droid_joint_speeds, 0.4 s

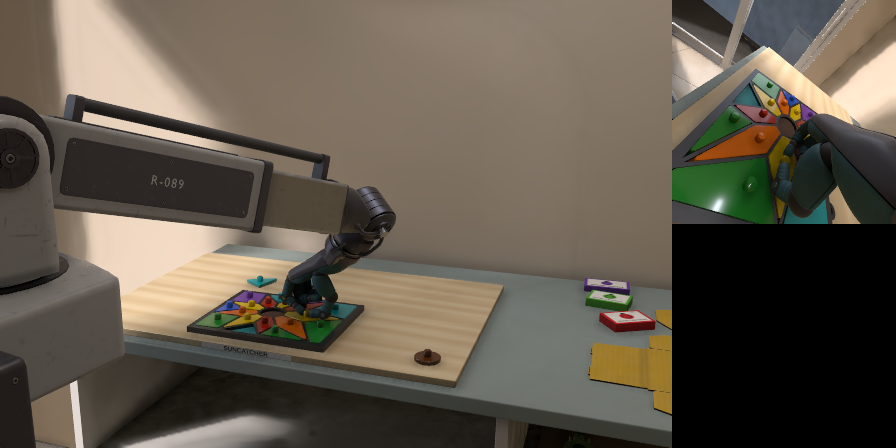R joints 13 74 144 36 -84 -109, 620 -25 17, 0 0 -100, 3 100 0, 0, tips 17 36 102, 19 59 102, 7 33 76, -8 29 69, -17 31 61. Torso joints 686. Base. Camera -396 -684 489, 83 49 -24, 51 -86 0

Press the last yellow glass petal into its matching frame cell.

[0.00, 0.05, -0.011, 0.00, -0.04, 0.03, 1.00, 0.000, 0.000, 0.000, 0.000, 0.000, 0.000, 0.000, 0.000, 0.000, 0.000, 0.000, 0.000, 0.000, 0.000, 0.000, 0.000, 0.000, 0.000, 0.000]
